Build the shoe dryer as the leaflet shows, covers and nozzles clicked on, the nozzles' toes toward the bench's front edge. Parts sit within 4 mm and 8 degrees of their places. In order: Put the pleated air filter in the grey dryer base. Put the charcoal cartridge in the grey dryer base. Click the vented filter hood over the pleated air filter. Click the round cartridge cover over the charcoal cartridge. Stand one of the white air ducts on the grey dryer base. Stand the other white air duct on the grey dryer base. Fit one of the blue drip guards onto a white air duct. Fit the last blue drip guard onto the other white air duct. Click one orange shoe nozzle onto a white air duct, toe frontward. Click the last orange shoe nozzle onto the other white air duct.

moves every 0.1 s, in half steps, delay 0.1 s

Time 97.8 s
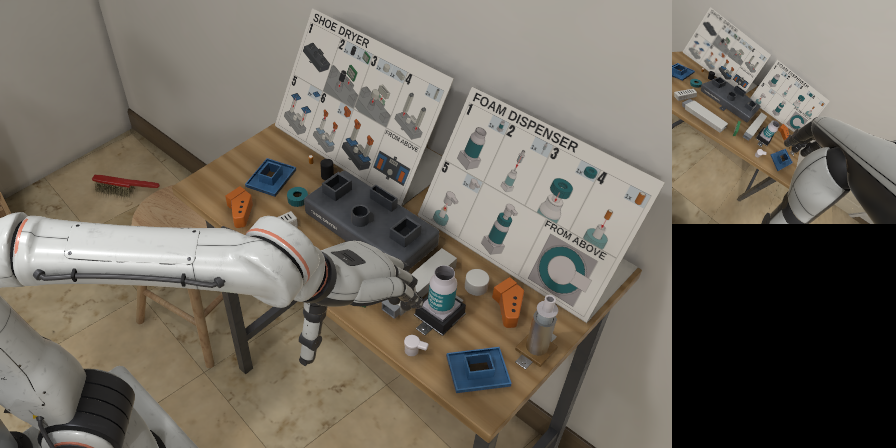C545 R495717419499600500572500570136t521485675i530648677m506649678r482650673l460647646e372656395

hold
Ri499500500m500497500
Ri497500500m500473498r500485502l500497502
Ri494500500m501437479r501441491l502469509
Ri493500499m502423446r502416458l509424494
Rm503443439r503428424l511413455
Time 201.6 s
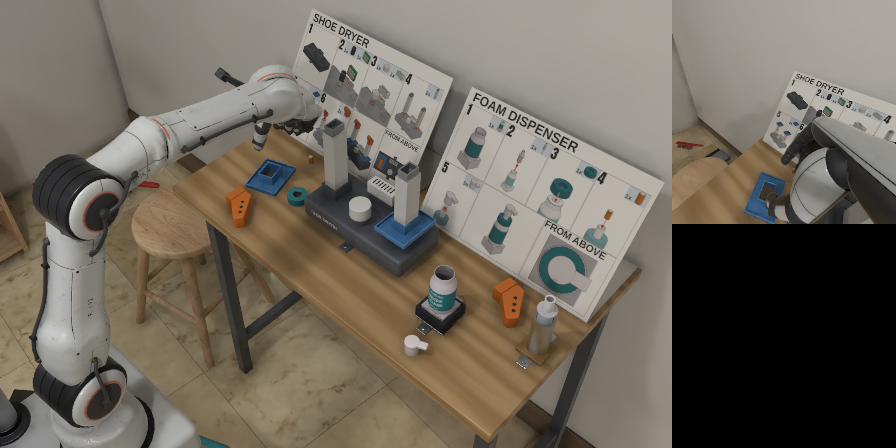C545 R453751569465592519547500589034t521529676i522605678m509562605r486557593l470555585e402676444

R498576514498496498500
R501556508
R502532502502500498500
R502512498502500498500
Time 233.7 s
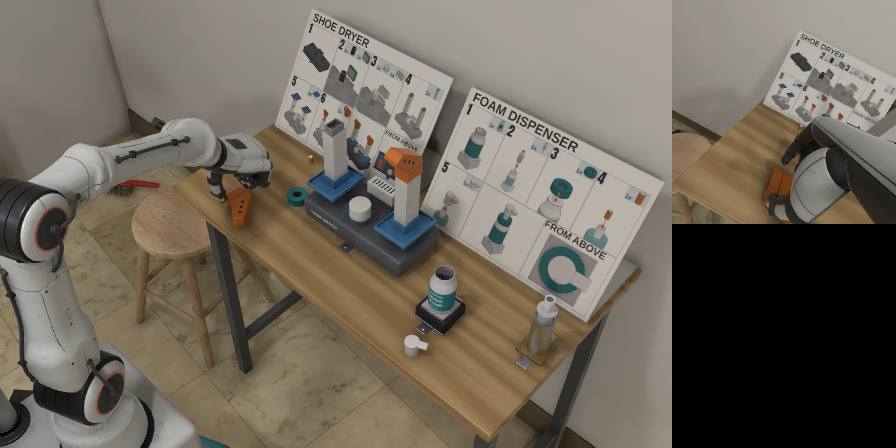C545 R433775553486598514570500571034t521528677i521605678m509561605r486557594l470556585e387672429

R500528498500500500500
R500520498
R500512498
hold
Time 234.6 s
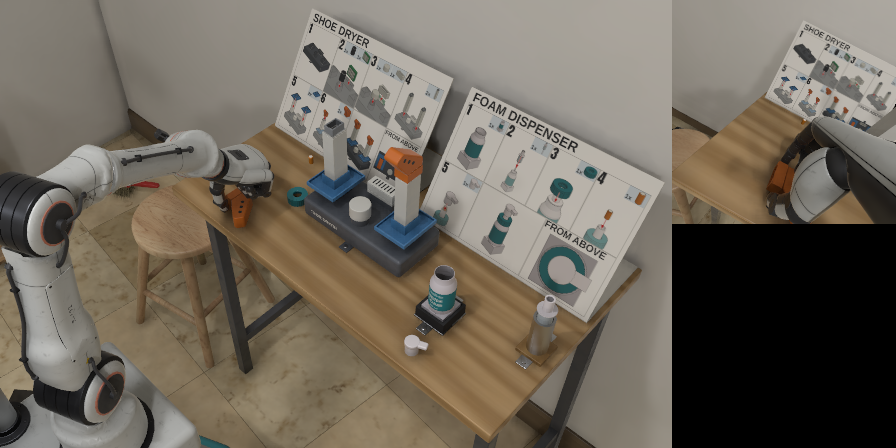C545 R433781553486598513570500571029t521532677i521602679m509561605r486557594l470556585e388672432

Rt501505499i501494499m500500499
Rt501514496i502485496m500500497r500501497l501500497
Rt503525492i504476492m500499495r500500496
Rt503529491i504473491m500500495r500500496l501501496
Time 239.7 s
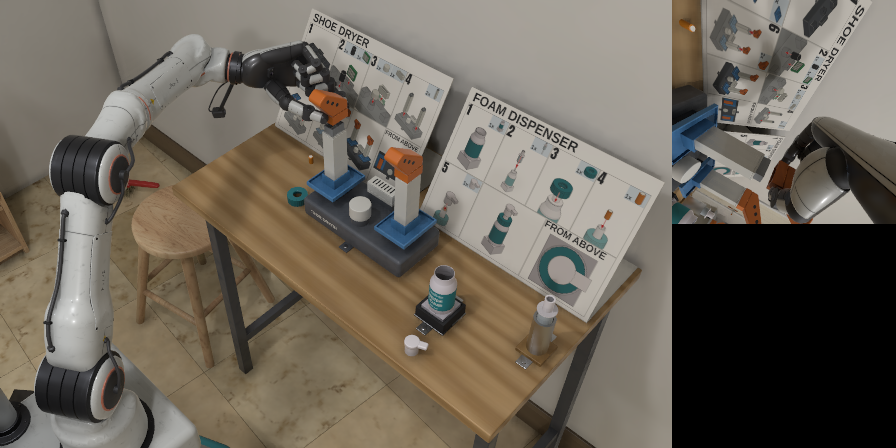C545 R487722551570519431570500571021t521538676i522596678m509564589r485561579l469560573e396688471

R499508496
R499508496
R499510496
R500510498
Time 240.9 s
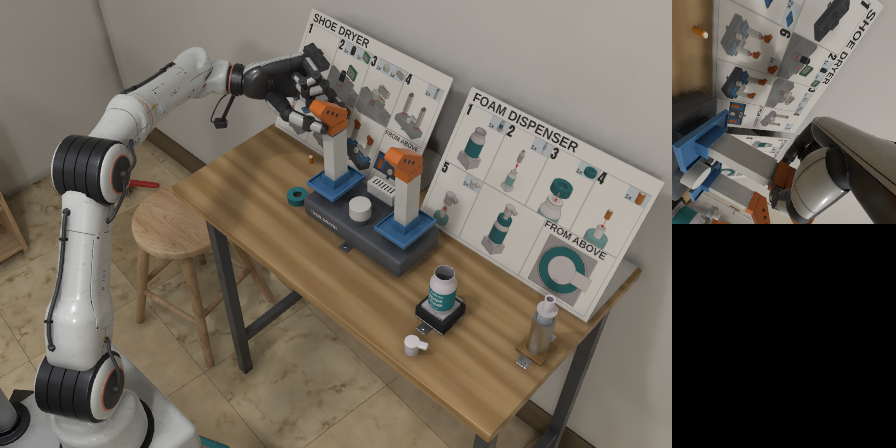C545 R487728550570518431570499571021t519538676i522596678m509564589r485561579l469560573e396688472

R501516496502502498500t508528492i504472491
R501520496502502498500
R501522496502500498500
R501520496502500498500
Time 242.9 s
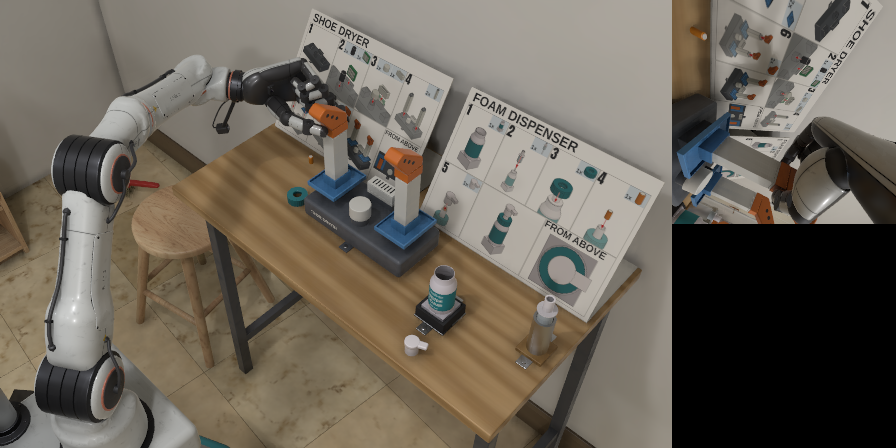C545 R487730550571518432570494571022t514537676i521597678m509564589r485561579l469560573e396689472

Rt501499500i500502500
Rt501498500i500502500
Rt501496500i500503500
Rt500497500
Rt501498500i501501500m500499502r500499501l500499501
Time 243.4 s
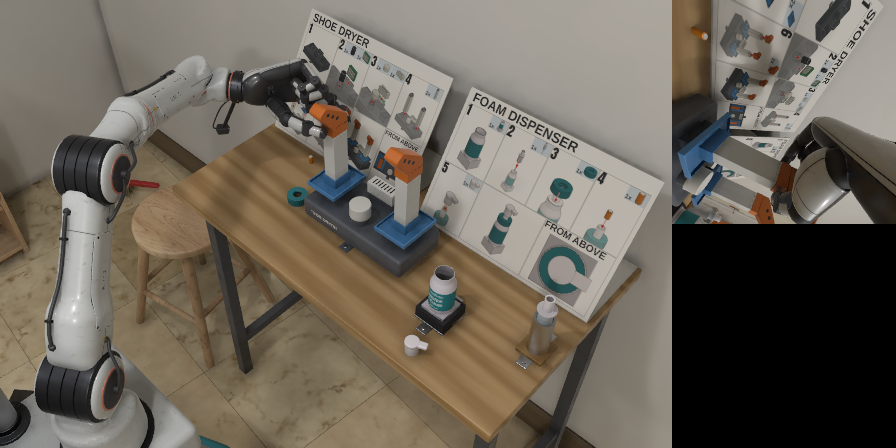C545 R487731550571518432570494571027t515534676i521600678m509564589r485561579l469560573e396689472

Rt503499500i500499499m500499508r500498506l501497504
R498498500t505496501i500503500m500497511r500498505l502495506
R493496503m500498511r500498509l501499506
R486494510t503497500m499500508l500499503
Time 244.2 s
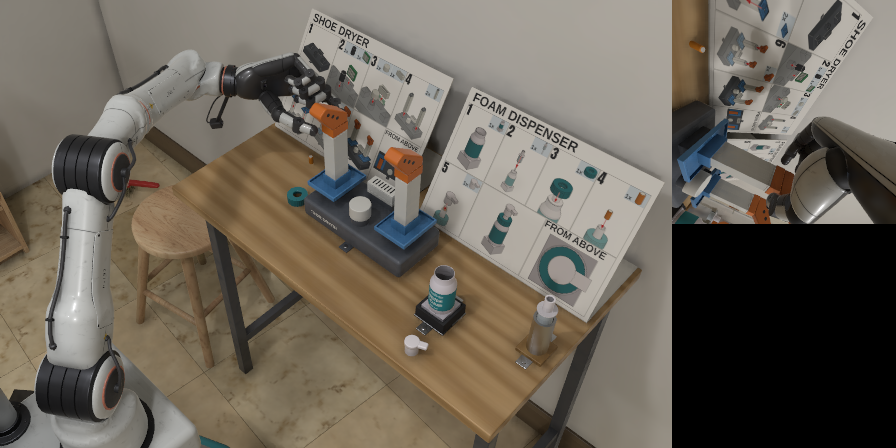C545 R482729555571518432570494571034t521528676i522605678m508562604r486557592l469556580e395690475

R439470525i500507500l501500502
R436466520l501500502
R437466515l500500502
R448470510
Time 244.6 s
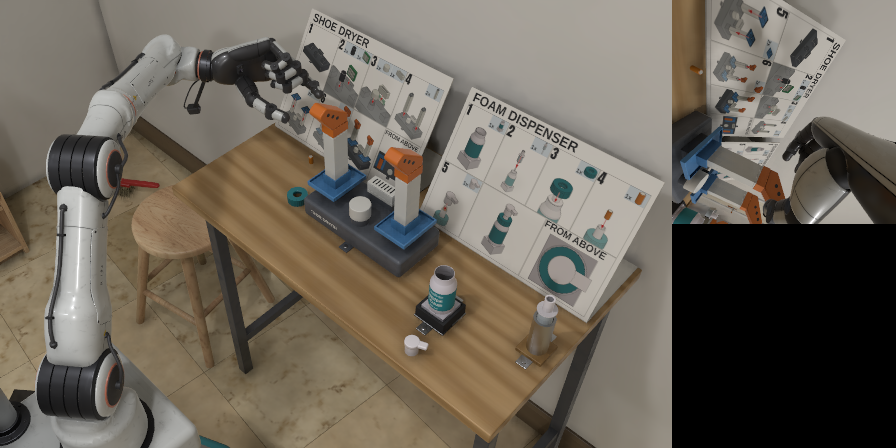C545 R470724561571518432570494571048t522519676i522615678m509562605r486557593l470556583e390692478

R467480505500502500500
R484490502
R494494497
hold
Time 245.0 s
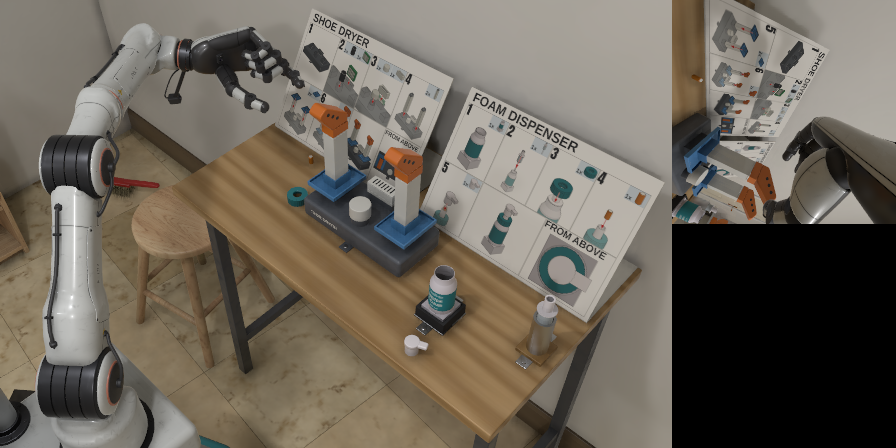C545 R461720563570519432570494571049t521518676i522615678m509562605r486557593l469556584e387693479

hold
hold
hold
hold
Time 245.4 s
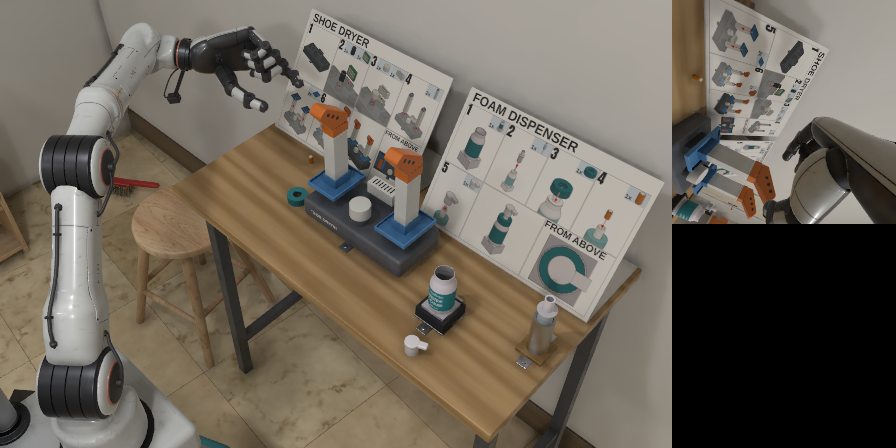C545 R461719563570518431571494571049t521518676i522615678m509562605r486557593l469556584e387693479

hold
hold
hold
hold
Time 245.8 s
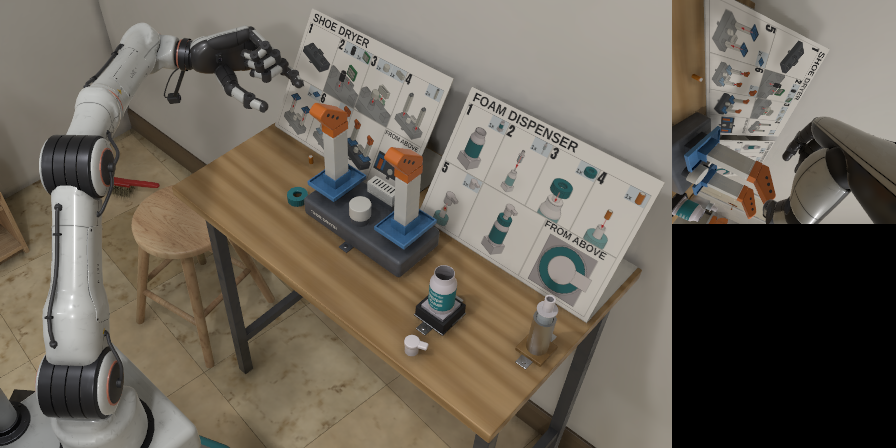C545 R461719563570518431571494571049t521518676i522615678m509562605r486557593l469556584e387693479

done
